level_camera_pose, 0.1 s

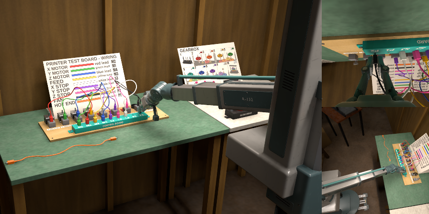R -62 821 1860, -38 68 62, -86 -2 -50, 11. Base. Camera 1691, 2 40 92, 100 -4 0
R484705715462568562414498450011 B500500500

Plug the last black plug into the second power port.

R484707715462569562414497450000
